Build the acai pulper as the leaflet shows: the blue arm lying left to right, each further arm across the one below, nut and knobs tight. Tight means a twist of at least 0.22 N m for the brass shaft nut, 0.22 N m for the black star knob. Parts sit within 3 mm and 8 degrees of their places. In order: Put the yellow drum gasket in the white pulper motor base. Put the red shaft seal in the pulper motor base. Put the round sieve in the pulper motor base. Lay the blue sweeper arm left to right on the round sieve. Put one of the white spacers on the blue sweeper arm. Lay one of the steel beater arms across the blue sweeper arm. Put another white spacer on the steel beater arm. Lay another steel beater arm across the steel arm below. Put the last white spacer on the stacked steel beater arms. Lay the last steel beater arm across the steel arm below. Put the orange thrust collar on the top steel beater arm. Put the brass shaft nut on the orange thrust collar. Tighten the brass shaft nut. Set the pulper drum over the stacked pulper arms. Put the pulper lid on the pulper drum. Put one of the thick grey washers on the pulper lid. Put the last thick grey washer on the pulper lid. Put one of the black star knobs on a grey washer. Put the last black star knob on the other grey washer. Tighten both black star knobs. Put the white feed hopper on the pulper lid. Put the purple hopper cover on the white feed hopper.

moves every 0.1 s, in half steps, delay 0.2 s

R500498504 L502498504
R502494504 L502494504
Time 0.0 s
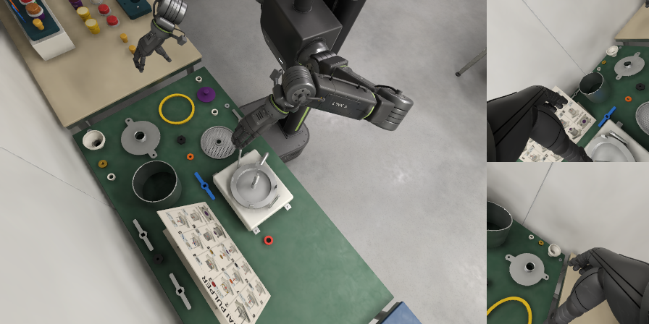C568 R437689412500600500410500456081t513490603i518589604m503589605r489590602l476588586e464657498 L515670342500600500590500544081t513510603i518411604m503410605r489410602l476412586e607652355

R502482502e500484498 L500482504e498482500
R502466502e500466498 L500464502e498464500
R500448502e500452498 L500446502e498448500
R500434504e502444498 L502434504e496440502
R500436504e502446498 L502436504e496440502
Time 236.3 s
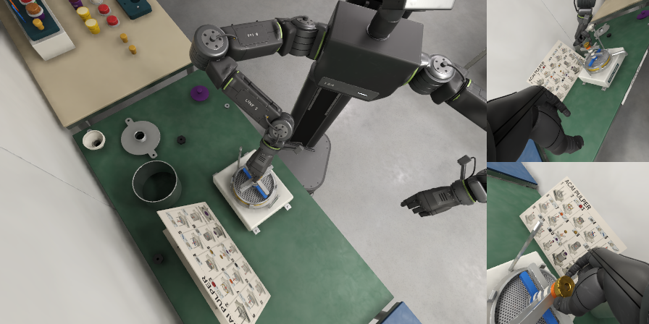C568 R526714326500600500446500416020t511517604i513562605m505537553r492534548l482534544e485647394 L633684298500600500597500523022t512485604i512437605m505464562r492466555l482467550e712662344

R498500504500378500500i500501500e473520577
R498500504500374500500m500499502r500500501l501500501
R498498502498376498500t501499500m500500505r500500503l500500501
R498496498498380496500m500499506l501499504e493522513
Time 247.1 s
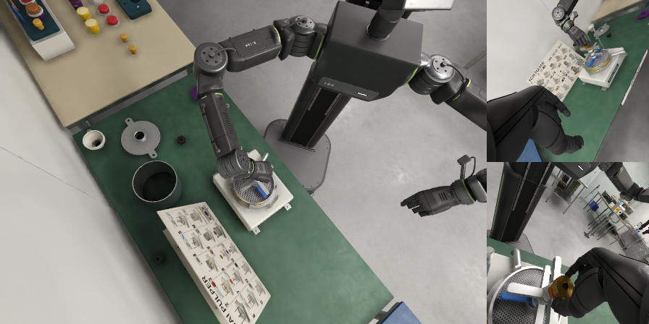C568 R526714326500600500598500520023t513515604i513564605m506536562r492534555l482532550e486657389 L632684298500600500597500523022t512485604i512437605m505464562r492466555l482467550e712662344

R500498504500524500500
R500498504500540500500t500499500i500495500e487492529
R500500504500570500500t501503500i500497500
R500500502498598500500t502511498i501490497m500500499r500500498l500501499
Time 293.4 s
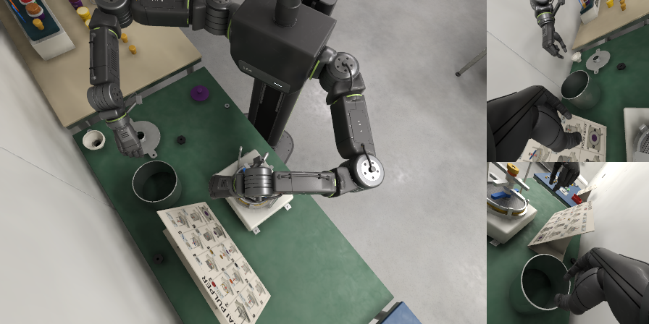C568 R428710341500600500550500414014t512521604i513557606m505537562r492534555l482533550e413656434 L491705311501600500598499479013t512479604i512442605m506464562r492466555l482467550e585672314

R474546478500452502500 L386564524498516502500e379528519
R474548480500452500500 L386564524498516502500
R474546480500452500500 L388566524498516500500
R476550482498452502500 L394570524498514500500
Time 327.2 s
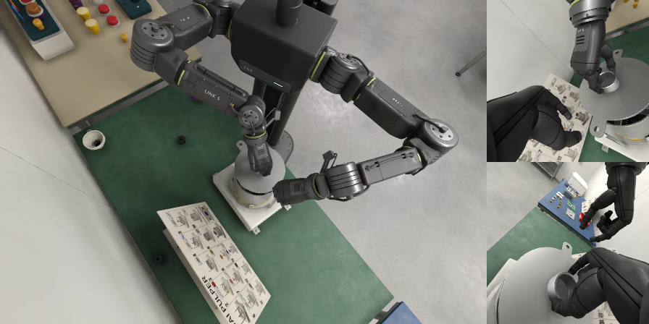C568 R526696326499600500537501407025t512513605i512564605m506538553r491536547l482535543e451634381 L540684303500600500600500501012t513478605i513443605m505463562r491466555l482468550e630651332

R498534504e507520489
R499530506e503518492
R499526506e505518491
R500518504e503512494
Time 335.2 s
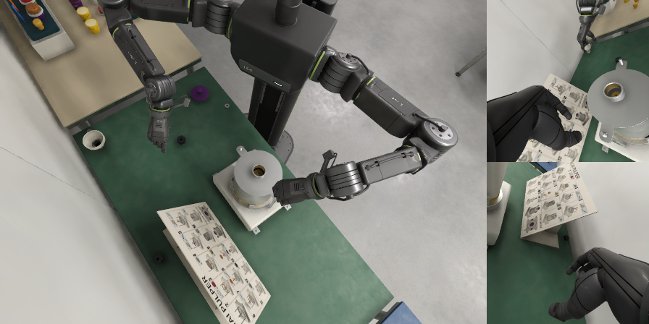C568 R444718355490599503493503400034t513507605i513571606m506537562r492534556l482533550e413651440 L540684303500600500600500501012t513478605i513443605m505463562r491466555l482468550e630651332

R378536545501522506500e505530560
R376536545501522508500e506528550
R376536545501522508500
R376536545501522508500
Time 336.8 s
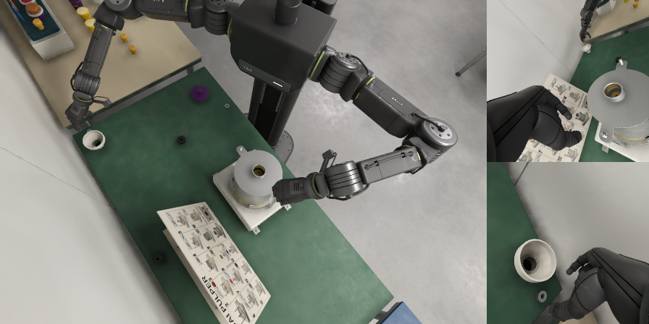C568 R358749386482597514442501419034t513508605i513571606m506537562r492534556l482533550e413667451 L539684303500600500600500501012t513478605i513443605m505463562r491466555l482468550e630651332

hold
hold
R504500500
hold
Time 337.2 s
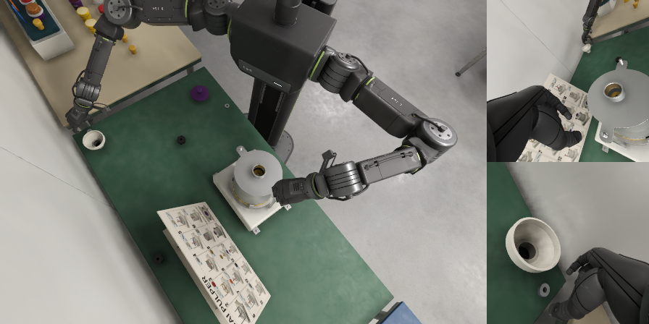C568 R355756387481597515438500422034t513507605i513571606m506537562r492534556l482533550e413670448 L539684303500600500600500501012t513478605i513443605m505463562r491466555l482468550e630651332

hold
hold
R502498500
R504498500
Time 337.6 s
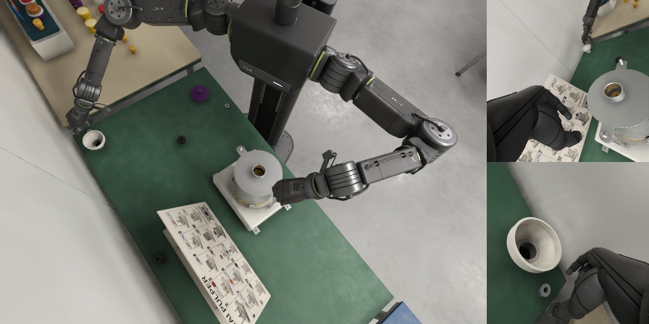C568 R355756386481597515438500421034t513507605i513571606m506537562r492534556l482533550e413670448 L540684303500600500600500501012t513478605i513443605m505463562r491466555l482468550e630651332

R504498498
R504498498
hold
hold
R502506502
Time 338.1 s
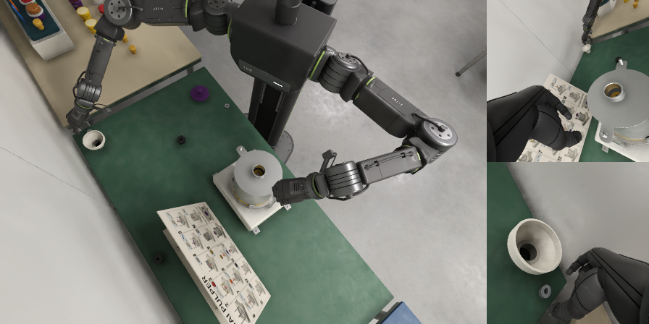C568 R355756386481597515438500421034t513507605i513571606m506537562r492534556l482533550e413670447 L540684303500600500600500501012t513478605i513443605m505463562r491466555l482468550e630651332

R502514504t500506500i500494500
R502524504t500511500i500489500
R502528504t500503500i500495500
R502530504t500508499i500493499m500500499r500500499l500500499
R500530502t499500500i500497500m499500500r500501500l501500500
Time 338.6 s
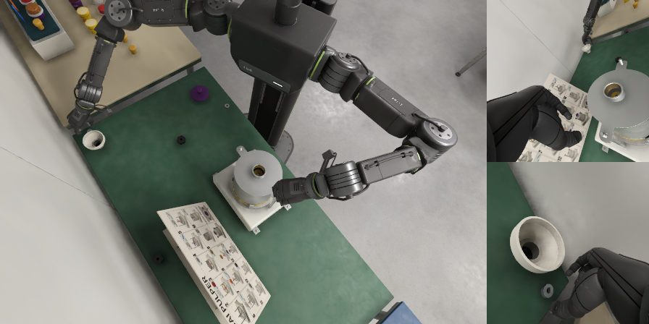C568 R356759386481597515438500421024t513514605i513564606m506537562r492534556l482533550e413672446 L540684303500600500600500501012t513478605i513443605m505463562r491466555l482468550e630651332

R502528502t500504500r500501500
R502526502t500507499i500492499
R502520502t501519495i502481494m500500498r500500497l500500498
R502516502t500501500i500501500m500500501r500499500l499500500
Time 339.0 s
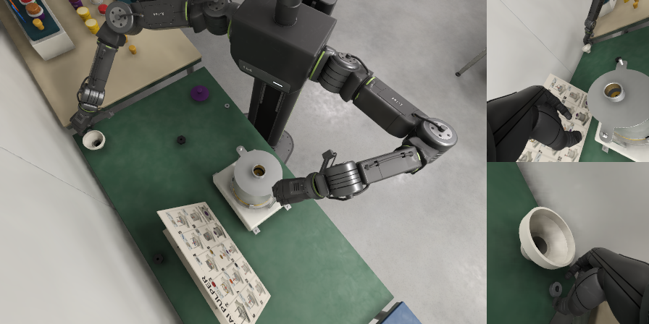C568 R355765386481597515438500422019t513517605i513561606m505537562r492534555l483533550e414675443 L540684303500600500600500501012t513478605i513443605m505463562r491466555l482468550e630651332

Rt499495501
R500506502t500493502i499509502l500500501
Ri499507501
R500504502t501496501i499507501
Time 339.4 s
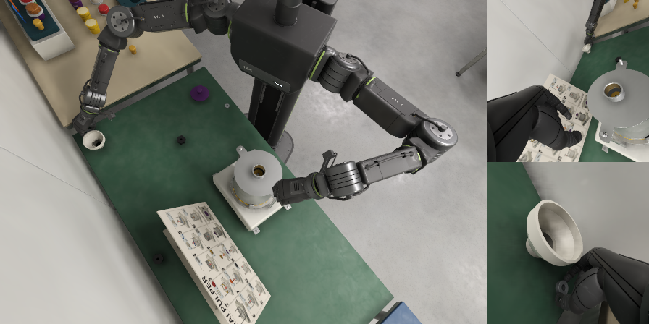C568 R356767386481597515438500422013t512521604i513556605m505537562r492533555l482533550e414676442 L540684303500600500600500501012t513478605i513443605m505463562r491466555l482468550e630651332

Ri499506501
Ri499505501
Rt501506500i500497500
Ri500495500
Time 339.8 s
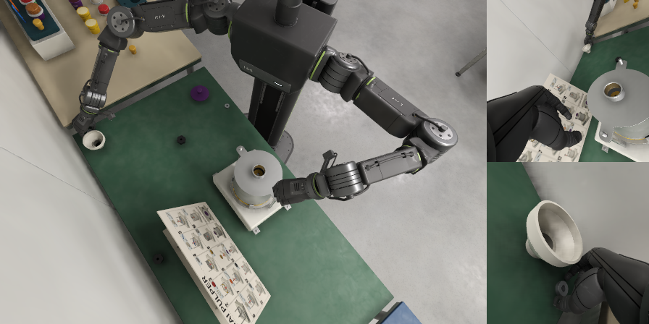C568 R356767386481597515438500421017t512519605i512560606m505537563r492533555l482533550e414676442 L540684303500600500600500501012t513478605i513443605m505463562r491466555l482468550e630651331

Rt501507500i500494500
Rt501507500i500494500
Rt501507500i501493500
Rt501507499i501492499
Rt501508499i501491499
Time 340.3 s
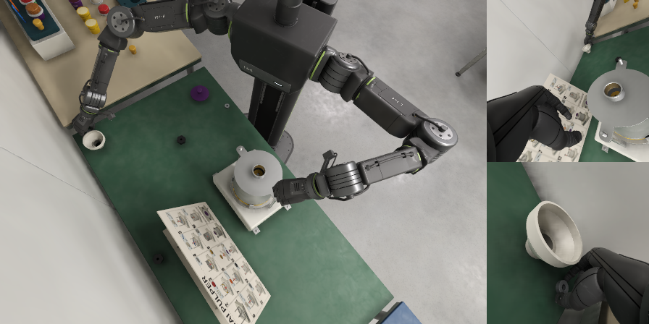C568 R356766386481597515438500421010t512524605i512558606m505537563r492533555l482533550e414676442 L540684303500600500600500501012t513478605i513443605m505463562r491466555l482468550e630651331

Rt501505498i501492498m500500499
R500496504t501509497i502488497m500500498r500501498l500500499
R500480504t502513496i503483495m500500497r500500497l501500498
R502452504t501513496
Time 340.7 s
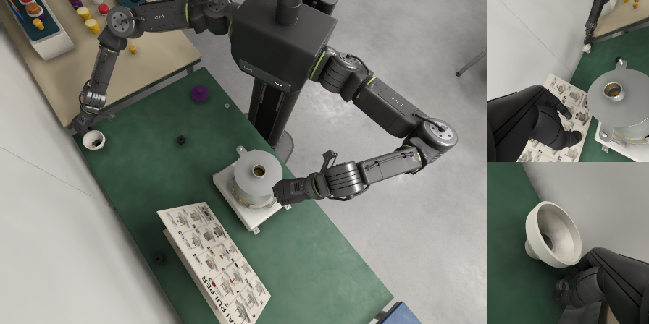C568 R355766386481597515438500421007t512527605i512557606m505537562r492533555l482533550e414676442 L540684303500600500600500501012t513478605i513443605m505463562r491466555l482468550e630651331

R502422502t501510497i502489497m500500497r500500498l501500498e495454533
R504404502t501507498i501493498r500500498l500500498e498448542
R504394502t501509498i501492498m500500497r500500498l500500498e500452546
R504400502t501511497i501490497r500500498l500500498e502464544
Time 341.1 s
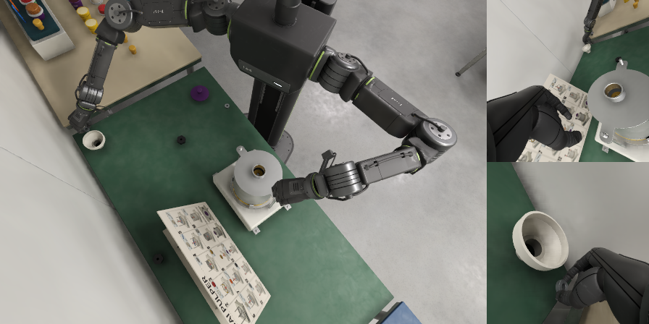C568 R355758386481597515438500421007t512526605i513555606m505537559r492534552l483533547e414672446 L539684303500600500600500501012t513478605i513443605m505463562r491466555l482468550e630651332

R502414502t501512497i501489497m500500497r500500498e503470536
R502438500t501513496i501488496r500501498l500501498
R502464500t501514496i501487496m500500498
Rt501513496i501488496m500500498r500501498
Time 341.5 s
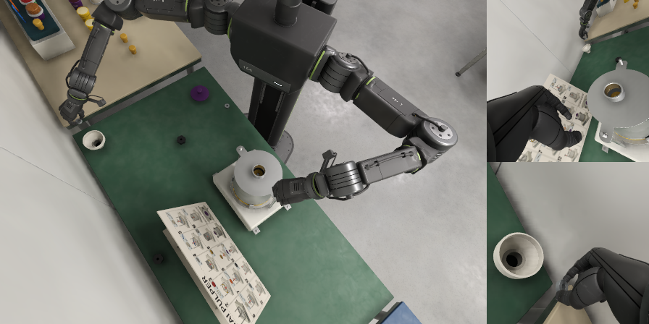C568 R355741386481597515438500422007t512527605i513555606m505537555r492534550l482533545e414664455 L540684303500600500600500501012t513478605i513443605m505463562r491466555l482468550e630651332

Rt501509498i501492498m500501498l500501499
Rt501507498i501493498m500501500r499501500l500501500
Rm500500501
Rm500500502r500501501l500500501
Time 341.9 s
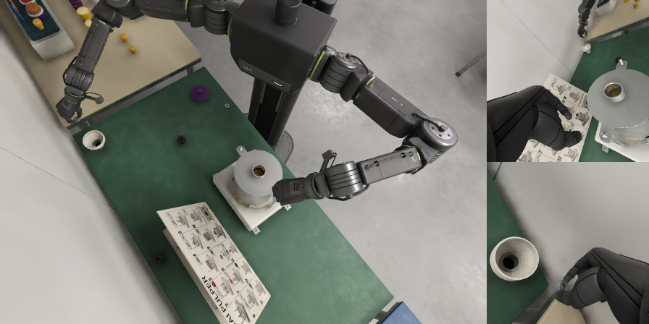C568 R355739386481597515438500421007t512526605i512555606m505537553r492534548l482534544e414663455 L539684303500600500600500501012t513478605i513443605m505463562r491466555l482468550e630651332

Rr500500501
B499502498
B496509493
B493520486
B489530478
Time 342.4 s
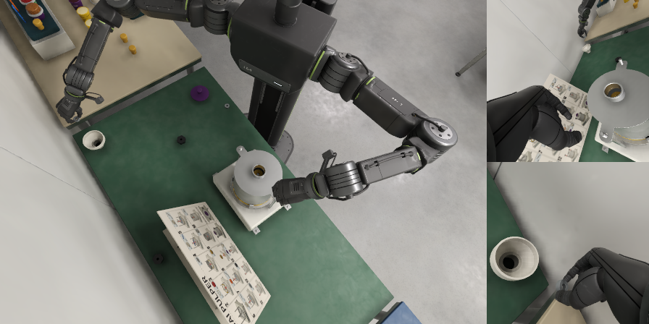C568 R356739387481597515438500422007t513526605i512555606m505537555r492535549l482534545e414663456 L539684303500600500600500501012t513478605i513443605m505463562r491466555l482468550e630651331

B486539471
B483547464
R504498502 B481554459
B479559456
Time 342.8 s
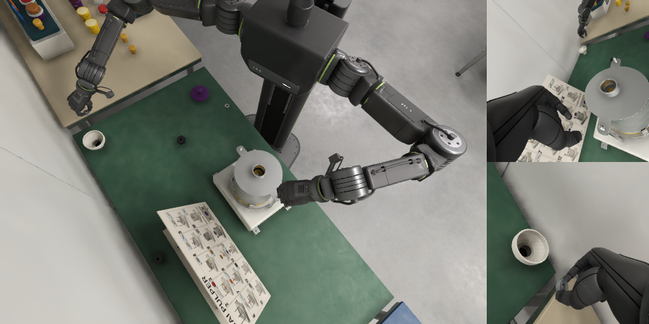C568 R368739398482597516432500426007t513526605i512555606m505537555r491535549l482534545e435663464 L545684301500600500600500494012t513478605i513443605m505463562r491466555l482468550e639651321

B478563454
B478565452
B478564452
B479561454
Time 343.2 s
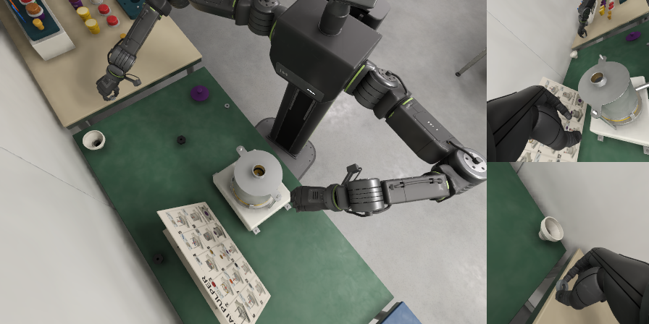C568 R391739417485597519423500436007t513526605i512555606m505537555r491535549l482534545e467663473 L554684297500600500598500480012t513478605i513443605m505463562r491466555l482468550e650651303

B480557457
B482552461
B484545466
B487536473
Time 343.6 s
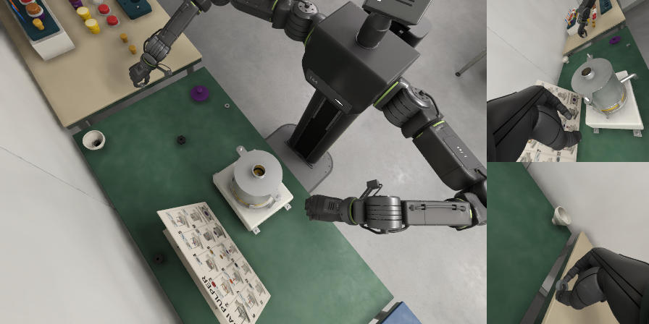C568 R415739430487597520416500446007t513526605i512555606m505537555r491535549l482534545e492664476 L562684291500600500595500469012t513478605i513443605m505463562r491466555l482468550e656651290

B490527480
B494517488
Rt499508498m500500501l501500501
hold
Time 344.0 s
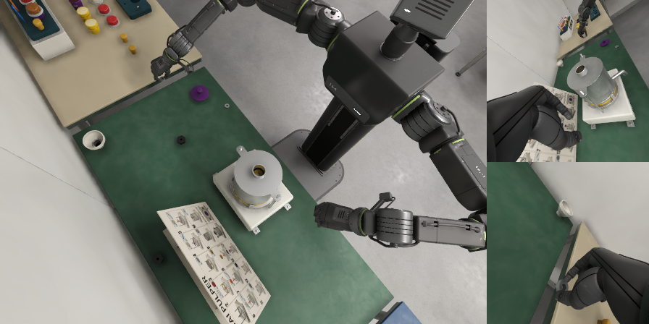C568 R432739437488597522412500453007t513526605i512555606m505537555r491535549l482534545e513664477 L567684287500600500592500461012t513478605i513443605m505463562r491466555l482468550e660651278

hold
hold
hold
hold
